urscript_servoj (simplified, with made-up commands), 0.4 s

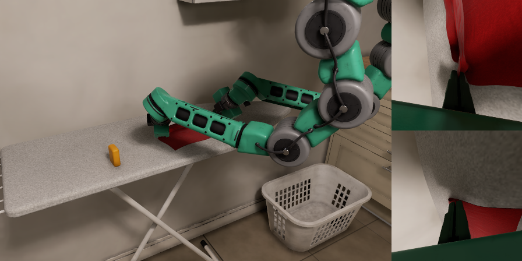R joints -46 -3 16 91 120 89 114, 474 69 901, 70 -5 -71, -71 5 -70, 2. L joints 20 -23 47 76 65 -90 57, 526 273 902, 56 -43 -71, -56 44 -71, 2. Torso joints 346. Base. Camera -310 908 1453, 64 -61 -47, -69 -72 0
right: servoj([-0.8025, -0.0554, 0.2860, 1.5868, 2.0991, 1.5511, 1.9948])
right: rq_move(251)
left: servoj([0.3467, -0.3945, 0.8135, 1.3224, 1.1272, -1.5699, 0.9914])
left: rq_move(251)
set_torso([0.346])
set_base([0.000, 0.000, 0.0000])

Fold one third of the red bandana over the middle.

right: servoj([-0.7182, -0.0082, 0.3503, 1.5808, 2.2315, 1.7075, 1.7586])
right: rq_move(255)
left: servoj([0.2950, -0.3687, 0.9075, 1.2902, 1.0420, -1.7196, 1.2945])
left: rq_move(255)
set_base([0.000, 0.000, 0.0001])
